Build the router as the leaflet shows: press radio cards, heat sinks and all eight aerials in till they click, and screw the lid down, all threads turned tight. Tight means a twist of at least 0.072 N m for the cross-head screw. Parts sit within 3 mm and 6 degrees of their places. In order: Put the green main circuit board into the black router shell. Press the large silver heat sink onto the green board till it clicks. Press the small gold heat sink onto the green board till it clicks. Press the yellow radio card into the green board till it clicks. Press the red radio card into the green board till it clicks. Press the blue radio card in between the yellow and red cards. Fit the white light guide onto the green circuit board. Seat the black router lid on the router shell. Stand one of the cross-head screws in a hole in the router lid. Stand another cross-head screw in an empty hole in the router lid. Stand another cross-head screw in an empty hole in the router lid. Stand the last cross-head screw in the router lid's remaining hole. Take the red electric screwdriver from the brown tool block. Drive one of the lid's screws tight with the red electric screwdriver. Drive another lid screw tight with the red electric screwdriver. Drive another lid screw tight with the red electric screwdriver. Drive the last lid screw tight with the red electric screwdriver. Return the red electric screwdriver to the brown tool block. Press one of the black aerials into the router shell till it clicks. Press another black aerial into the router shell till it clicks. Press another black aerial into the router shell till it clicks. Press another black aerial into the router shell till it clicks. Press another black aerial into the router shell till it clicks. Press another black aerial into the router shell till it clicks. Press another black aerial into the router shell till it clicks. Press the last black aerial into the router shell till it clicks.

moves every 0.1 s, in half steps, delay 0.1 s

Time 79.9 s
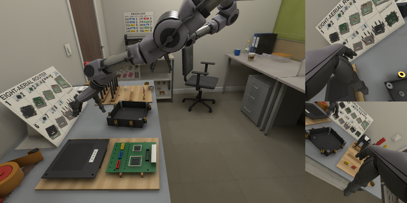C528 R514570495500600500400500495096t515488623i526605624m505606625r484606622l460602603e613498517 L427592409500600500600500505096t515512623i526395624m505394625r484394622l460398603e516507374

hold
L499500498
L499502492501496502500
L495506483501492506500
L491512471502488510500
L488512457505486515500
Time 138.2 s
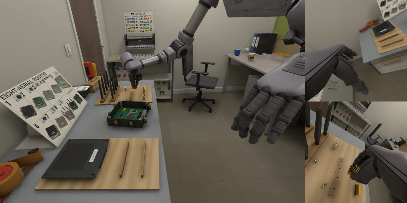C528 R467599497501600500522500598022t514529624i522565626m505566625r488542555l472540551e541541491 L558545316500600500595500532096t515512623i526395624m505394625r484394622l460398603e632545361

R505496378500492502500
R508500382500494502500
R513506381500496500500
R513512381
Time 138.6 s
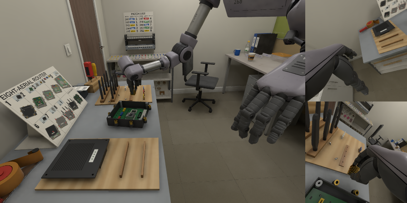C528 R469599471500600500517500599022t514529624i522565626m505566625r488543555l472540551e542541470 L558545316500600500595500532096t515512623i526395624m505394625r484394622l460398603e632545361

R511528393498498500500
R509540410
R505540440500498500500
R502536464
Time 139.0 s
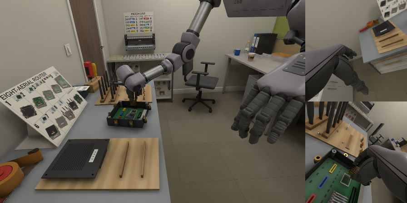C528 R471606451500600500516500599022t514529624i522565626m505566625r488543555l472540551e540537455 L558545315500600500595500532096t515512623i526395624m505394625r484394622l460398603e632545361

R500522486t507535485
hold
hold
hold
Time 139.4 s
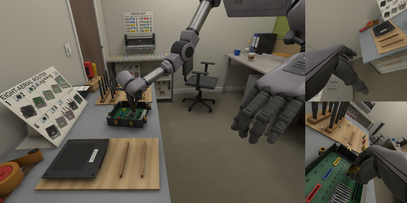C528 R471609449500600500515500599022t516529624i522565626m505565625r488543555l472540551e538535453 L558545316500600500595500532096t515512623i526395624m505394625r484394622l460398603e632545361

R502510500498498502500
R502520500
R502522500498498502500
R500516498t504536484m500485493
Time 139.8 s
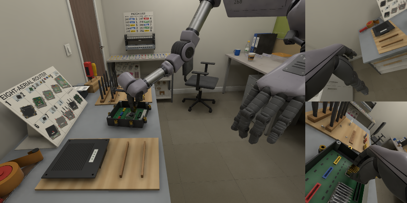C528 R471612449499600499514501599022t516529624i522565626m505565625r488543555l472540551e539535453 L558545316500600500595500532096t515512623i526394624m505394625r484394622l460398603e632545361

R504514500
R508514501
R512520501
R516522502
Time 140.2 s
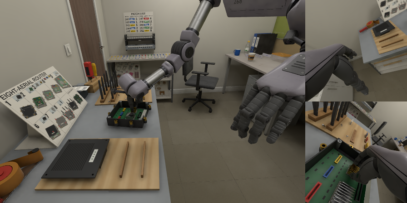C528 R471614449498600499514502599022t516529624i522565625m505565624r488543555l472540551e539535452 L558545316500600500595500532096t515512623i526395624m505394625r484394622l460398603e632545361

R516522502
hold
hold
R508508501
R500498500t502528490i499485496m500488496
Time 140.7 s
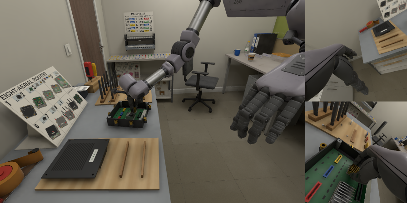C528 R471613449498600499514502599022t516529624i522565625m505565624r488543555l472540551e539536453 L558545316500600500595500532096t515512623i526395624m505394625r484394622l460398603e632545361

R498498500t501510498i500495499m500496499
Rt500499500i500500499m500500499
Ri500500499
Ri500501500m500501500
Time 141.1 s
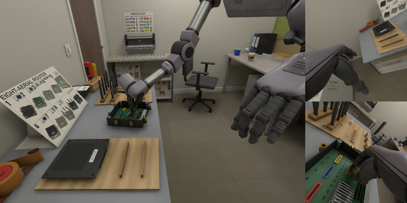C528 R471613449499600499514502599026t516526625i522567625m505567624r488543555l472540551e538535452 L558545316500600500595500532096t515512623i526394624m505394625r484394622l460398603e632545361

Rt500500499i500501500m500501500
Rt500498499i500503500m500503500
Rt500493500i501506500m500507500r500499503l500499502
Rt500494500r500499505l500499504
Rt500497500i500503500m500504501r500499505l500499504
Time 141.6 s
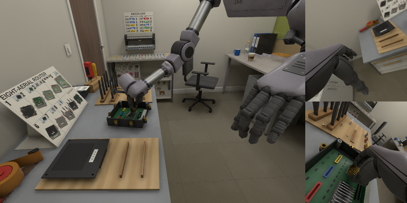C528 R471613449499600498514502599037t516521624i523572625m505573625r488542558l472539553e538535452 L558545316500600500595500532096t515512623i526395624m505394625r484394622l460398603e632545361

R500496502t500501500i500499500m500499501r500499506l500499505
R500484502500498500500r500499505l500499504
R502472502500492500500m500499500r500499505l500499504
R503468506500472500500t499504500i500496500m500497500
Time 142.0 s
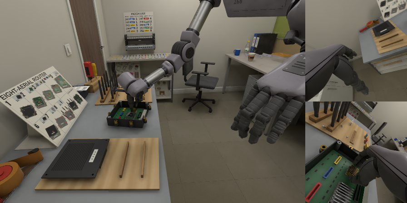C528 R471610449499600498511502599035t516522624i523572625m505572625r489540565l473538558e541537454 L558545316500600500595500532096t515512623i526394624m505394625r484394622l460398603e632545361

R504470515502450498500i500498499m500498499
R510470533502428498500t501515497i499492499m500492498r500500498l500500499
R514470554500416500500t500501500i500498500m500498500r500500501l500499500
R520478581500410500500t500501501i500498501m500497501r500500501
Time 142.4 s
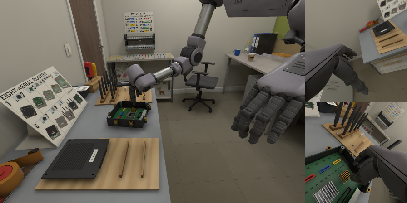C528 R473603456501600499462502592020t516531623i522566625m505567624r489540565l473538559e557546466 L558545315500600500595500532096t515512623i526395624m505394625r484394622l460398603e632545361

R524486602500406502500t500507498i500497499m500496499r500500499l500500499
R528494616500406502500t500498500i500499500m500499500r500500499l500500501
R530502616502408502500t500498500r500500501l500500501
R528506600500410502500r500500501l500500501
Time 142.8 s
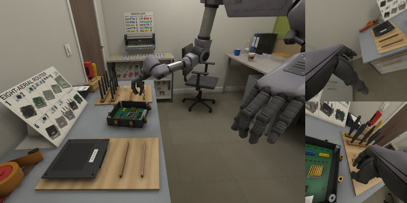C528 R479601480500600500411500545021t515530623i522565625m505565625r489540565l473537560e574546504 L558545316500600500595500532096t515512623i526394624m505394625r484394622l460398603e632545361

R523508577498416500500t500498501
R518508555498434500500
R512508536498456502500
R506506515498480502500
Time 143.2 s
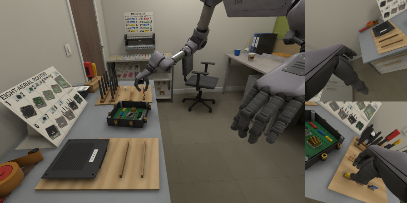C528 R483603493500600500400500497023t515528624i522565625m505566625r489540566l473537560e576532532 L558545316500600500595500532096t515512623i526395624m505394625r484394622l460398603e632545361

hold
R500502500500500500500
R500500502
R500500502
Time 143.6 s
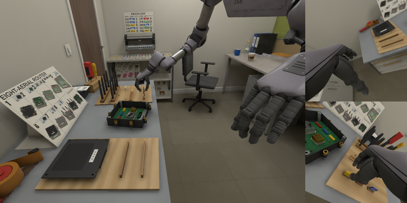C528 R483603493500600500400500495023t515528624i522565625m505566625r489540566l473537560e576531533 L558545316500600500595500532096t515512623i526395624m505394625r484394622l460398603e632545361

hold
R500514502
R500534502500500498500
R500546500
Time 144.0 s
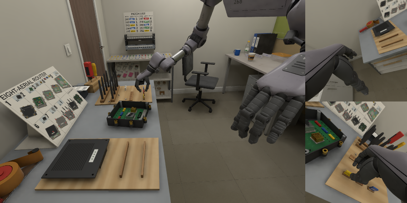C528 R483607494500600500400500495023t515528624i522565625m505566625r489540566l473537560e576533531 L558545316500600500595500532096t515512623i526394624m505394625r484394622l460398603e632545361

R500544500
R500532500t500503500i500497500m500497500
R500514500t500505500i500496500m500496500
Ri500496500m500496500
